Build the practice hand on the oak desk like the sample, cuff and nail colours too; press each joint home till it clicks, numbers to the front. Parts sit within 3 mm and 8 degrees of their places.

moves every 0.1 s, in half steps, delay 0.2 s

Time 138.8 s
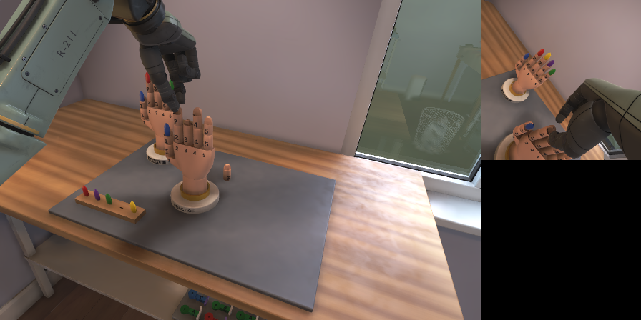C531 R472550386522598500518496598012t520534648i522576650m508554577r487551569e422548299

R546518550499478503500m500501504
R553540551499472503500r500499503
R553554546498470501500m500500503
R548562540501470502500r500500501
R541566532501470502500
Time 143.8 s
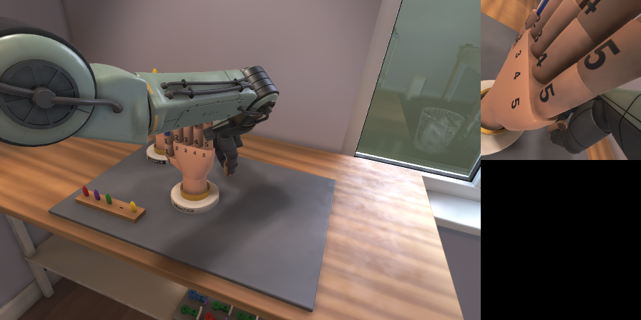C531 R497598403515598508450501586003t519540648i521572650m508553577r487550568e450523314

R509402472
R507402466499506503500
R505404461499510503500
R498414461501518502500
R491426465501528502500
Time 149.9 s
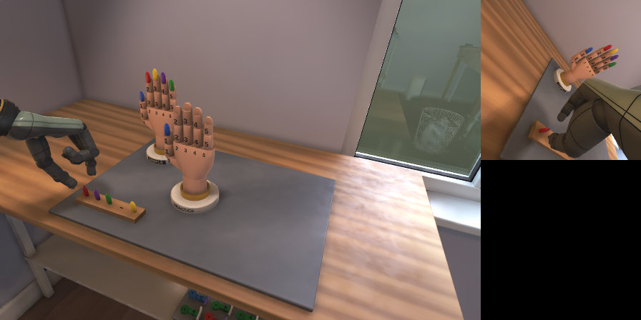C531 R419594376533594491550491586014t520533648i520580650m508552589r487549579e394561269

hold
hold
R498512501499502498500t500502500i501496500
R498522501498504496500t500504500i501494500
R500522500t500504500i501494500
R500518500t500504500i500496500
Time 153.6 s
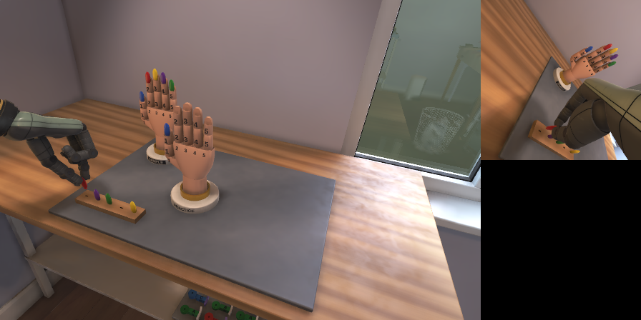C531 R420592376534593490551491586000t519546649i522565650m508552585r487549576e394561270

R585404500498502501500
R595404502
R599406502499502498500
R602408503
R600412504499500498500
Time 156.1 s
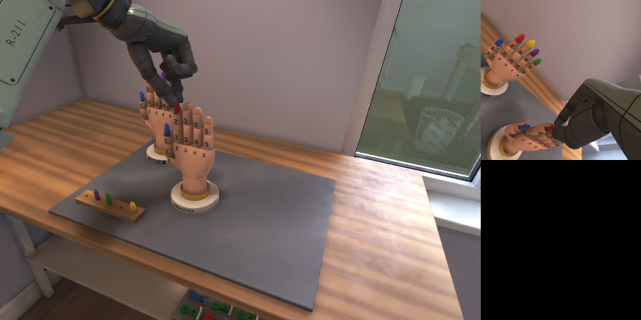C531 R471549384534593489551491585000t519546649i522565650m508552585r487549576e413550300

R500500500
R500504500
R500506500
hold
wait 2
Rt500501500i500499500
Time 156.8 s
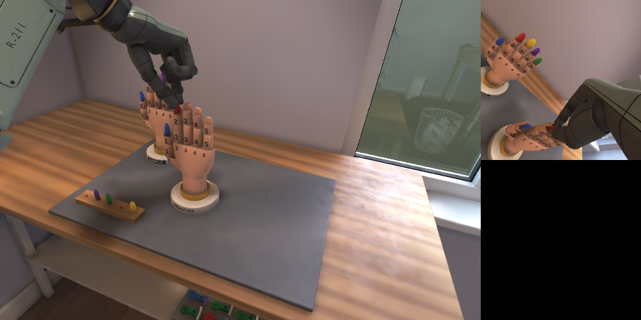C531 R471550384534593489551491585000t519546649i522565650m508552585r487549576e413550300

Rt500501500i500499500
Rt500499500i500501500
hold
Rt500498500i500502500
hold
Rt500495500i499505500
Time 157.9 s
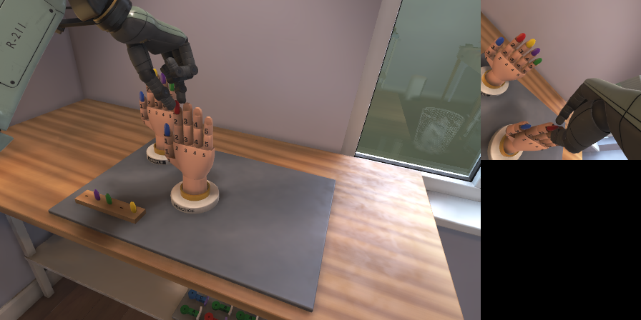C531 R471550384534593489551491585004t519540649i521572651m508552588r487549579e413550300

hold
Rm500500501
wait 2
R500492500
R500480500
R496474500
R489478500
R474494501
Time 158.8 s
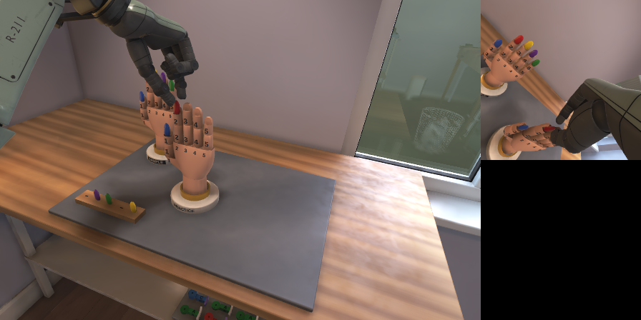C531 R470547384534593489551491585004t519540649i521573651m508552590r487549579e414550301

R454520499
R436550493500498500500
R426576485
R429592472503498501500
R441602460
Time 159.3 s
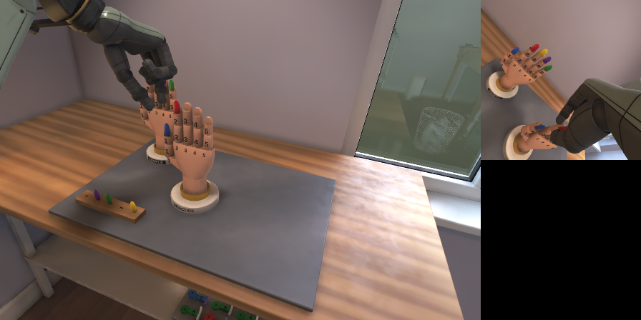C531 R458553383534593489551491586004t519540649i521573651m508552590r487549579e408552298

R463606451501498502500
R481608443
R497596443
R509580450
R511560465
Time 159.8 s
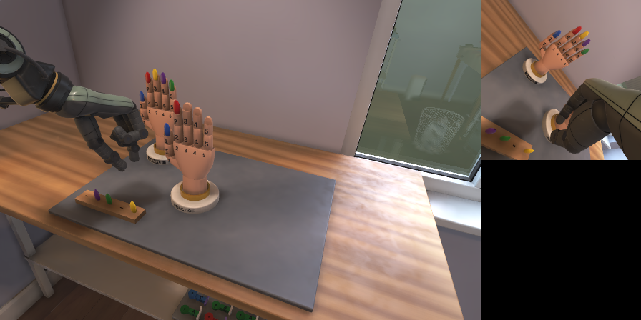C531 R447582371534594491550491586004t519540649i521573651m508552590r487549579e399561272

R507540482
R504522494
R500508500
hold
hold
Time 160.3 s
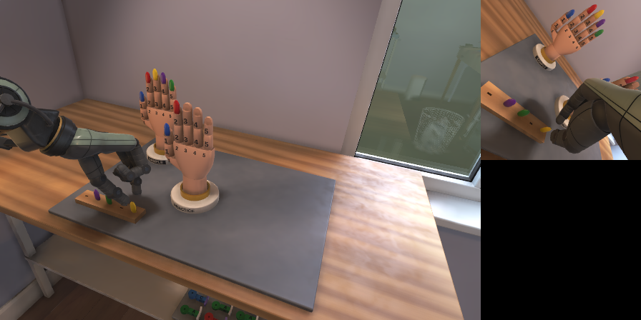C531 R449594364534594491550491586004t519540649i521573651m508552590r487549579e396562260

hold
R500510500499502498500
R503522501499504498500
R502524499
R500518500
R500510500
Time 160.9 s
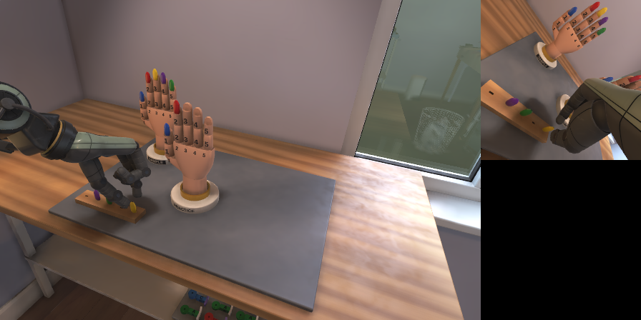C531 R449596364534593490551491586004t519540649i521573651m508552590r487549579e396562260

hold
hold
Rt500502500i500496500
Rt500506500i501493500
Ri501493500
Rt500505500i501492499
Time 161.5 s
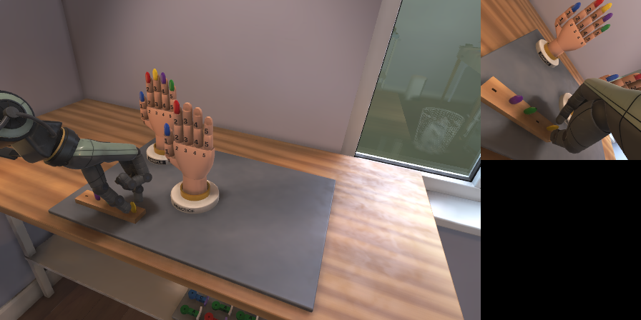C531 R449599364534593490551490585004t519540649i521572651m508552590r487549579e396562260

Rt500505500
Rt500503500i500497500
Rt501503499i501497499m500500499r500500499
R500498500i501496498m500500497r500500498
R500494500t501505498i501495498m500500496r500500497
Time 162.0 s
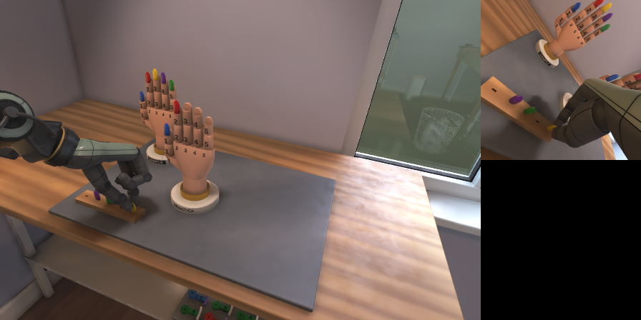C531 R449599364534593490551490585000t519546649i522565651m508552590r487549579e396562260

R500492500r500500497
R500492500
R500492500
R500492500
Ri500499500m500500499r500501499
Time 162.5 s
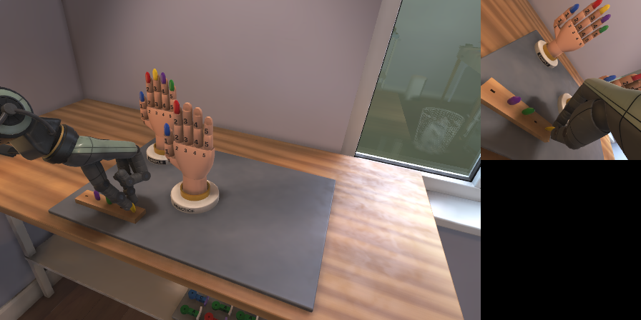C531 R449597364534593490551490586000t519543649i523561650m508552586r487549576e396562260

hold
hold
hold
R500488500
R503474501
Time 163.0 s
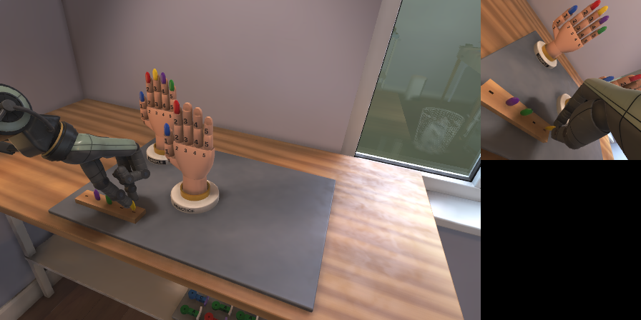C531 R449596364534593490551490586000t519545649i522563650m508552585r487550575e396562260

R511452506499502498500
R522432510
R535412515497502499500
R544398520496502500500
R549392522496502500500
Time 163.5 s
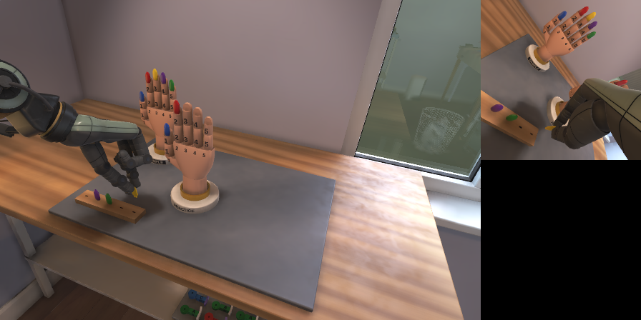C531 R451586365535593490552490585000t519545649i522563651m508552585r487550575e397562265

R552392523496502500500
R551394526496502500500
R549400527497504499500
R544416525497502499500
R536438523497502499500
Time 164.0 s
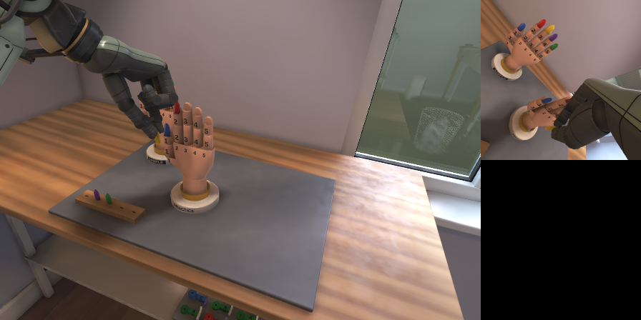C531 R465557371535593486553493585000t519545649i522563651m508552585r487550575e407556288

R527468525
R519494529499500498500
R514508527
R510510522
R507510516
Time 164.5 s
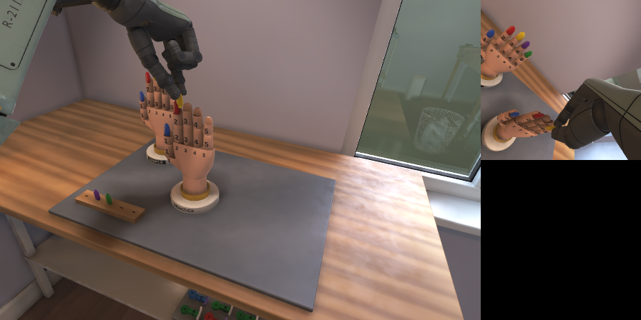C531 R474543378535592483554495584000t519545649i522563651m508552585r487550575e416548302

R506508513
hold
hold
hold
R498500501
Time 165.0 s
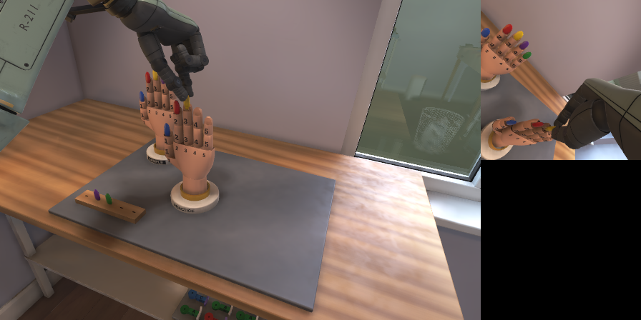C531 R476545383535592483554494584000t519545649i522563651m508552585r487550575e416547304

hold
R498504501
R500508500
hold
hold
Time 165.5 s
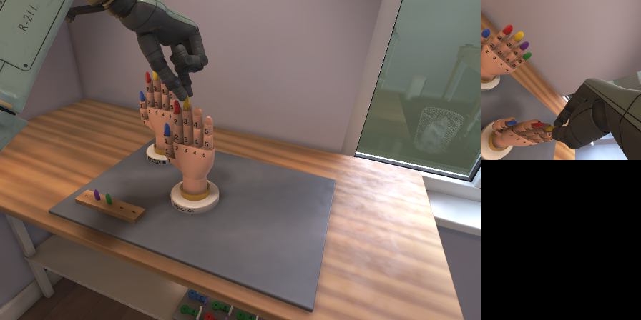C531 R476546383535592484554494584000t519545649i522563651m508552585r487550575e416548304

hold
R500504500
R500508500
hold
R500502500
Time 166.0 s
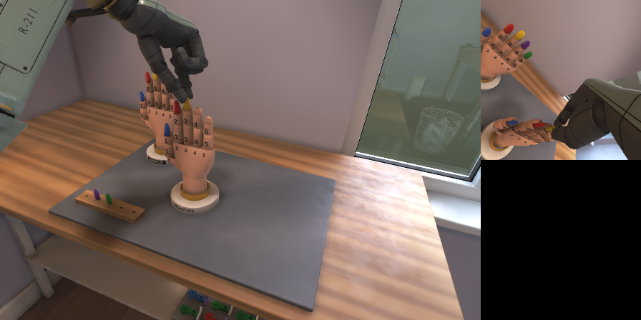C531 R476547383535592484554494584000t519545649i522563651m508552585r487550575e416548303

hold
hold
Rt501503499i500498499
Rt501500500i500501500
Rt500499500
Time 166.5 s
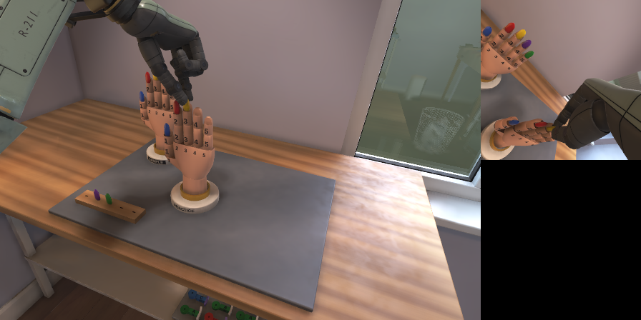C531 R476547383535592484554494584000t519545649i522563651m508552585r487550575e416548303

hold
Rt500500499i499503501
Rt500500499i499504501
Rt500496499i499509500
Rt500493500i498514499m500500502r500499502
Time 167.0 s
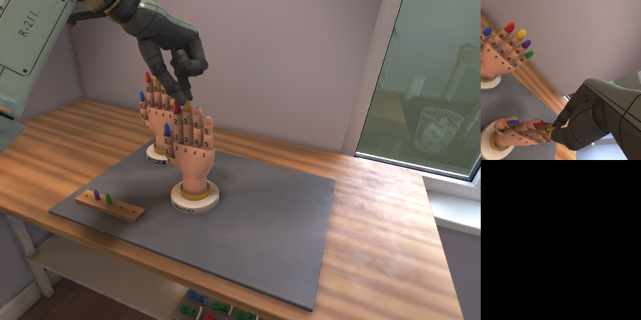C531 R476547383535592484554494584000t519542649i522562650m508552585r487550575e416548303

Rt500495500i499509499m500500504r500499504
Rt500499500m500500503
Rm500500503r500500503
Rt500502500i500499500
hold
hold
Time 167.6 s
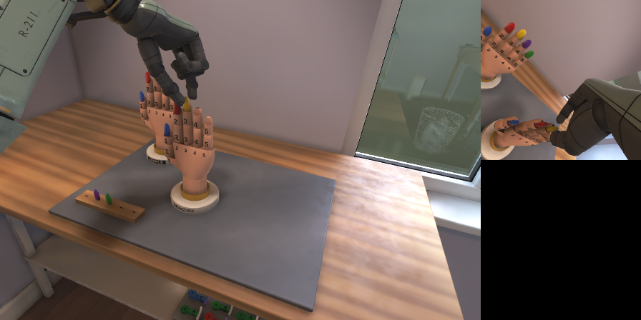C531 R476547383535592484554494584006t519538648i521574650m508552589r487549579e416548303

R500492500
R500480500
R496472500
R489468500
R473480503501500502500
R448500506503498501500
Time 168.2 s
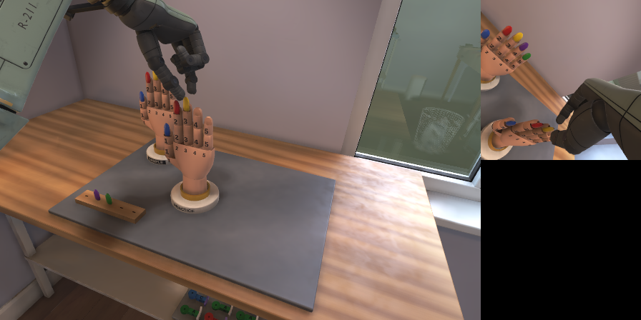C531 R476544383535592484554494584005t519539648i521573650m508552590r487549580e416547305

R423528503503496501500
R405548503503496501500
R399566499505496502500
R401576493506494504500
R409586488
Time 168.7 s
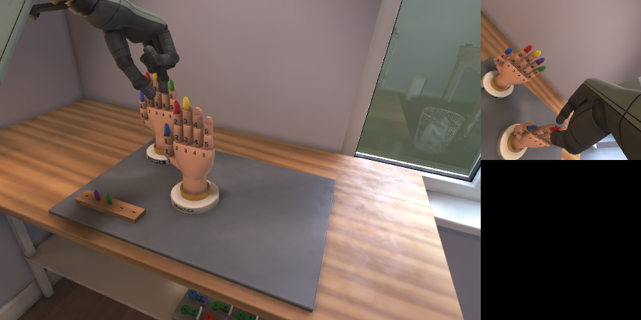C531 R459547384535593487552493585005t519539648i521573650m508552590r487549580e408550301

R416594482503498503500
R424600477
R436604469
R452598466
R473588468
